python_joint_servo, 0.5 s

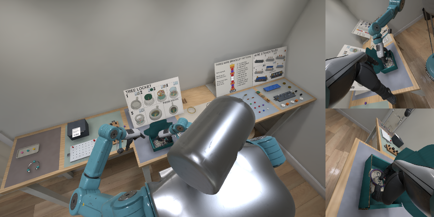R joints 31 15 -45 91 39 -64 -18, 449 -20 27, 0 0 -100, 50 87 0, 8, tips 18 30 106, 18 64 108, 6 43 73. L joints 36 40 -27 116 73 -85 -25, 416 168 192, 0 0 -100, -31 95 0, 72, tips 15 13 123, 15 -105 124, 6 -43 74. Torso joints 361. Base. Camera -36 188 966, 61 -25 -75, -38 -93 0
right.servo_j([0.539, 0.266, -0.781, 1.589, 0.688, -1.113, -0.313])
right.gripper.move(0.008)
right.move_thumb(0.018, 0.030, 0.106)
right.move_index(0.018, 0.064, 0.108)
right.move_middle(0.006, 0.043, 0.073)
left.servo_j([0.629, 0.701, -0.472, 2.033, 1.267, -1.491, -0.441])
left.gripper.move(0.072)
left.move_thumb(0.015, 0.013, 0.123)
left.move_index(0.015, -0.105, 0.124)
left.move_middle(0.006, -0.043, 0.074)
torso.move(0.361)
base.move(0.000, 0.000, 0.000)

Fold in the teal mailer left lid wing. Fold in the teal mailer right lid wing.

right.servo_j([0.587, 0.283, -0.758, 1.714, 0.707, -1.247, -0.238])
right.move_thumb(0.018, 0.029, 0.106)
right.move_index(0.018, 0.063, 0.108)
right.move_middle(0.006, 0.043, 0.074)
left.move_thumb(0.016, 0.012, 0.124)
left.move_index(0.015, -0.106, 0.124)
